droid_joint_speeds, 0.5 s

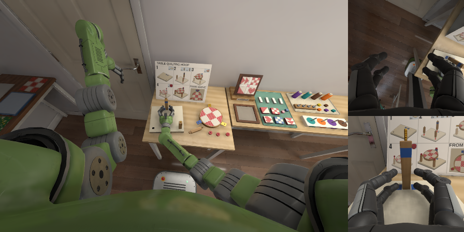R joints -47 8 10 52 65 48 9, 593 115 920, 98 12 -13, 12 -99 1, 34, tips 19 -25 146, 18 25 146, -18 25 146, -18 -25 146. L joints 22 37 62 13 119 143 -149, 600 426 1160, -1 7 -100, 36 -93 -7, 87, tips 18 54 147, 18 -48 147, -18 -48 147, -18 48 147. Torso joints 819. Base. Camera 102 10 1650, 51 5 -86, 10 -99 0

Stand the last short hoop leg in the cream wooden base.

[-0.07, -0.41, 0.36, 0.51, 0.49, 0.35, -0.66, 0.67, 0.000, 0.000, 0.000, 0.000, 0.000, 0.000, 0.000, -0.003, 0.000, 0.000, -0.001, 0.002, -0.39, 0.94, -1.34, -0.01, 0.07, 0.09, -0.16, 0.59, 0.000, -0.027, 0.000, 0.000, 0.034, 0.000, 0.000, 0.034, 0.000, 0.000, -0.034, 0.000, 0.004, 0.000, 0.000, 0.000]
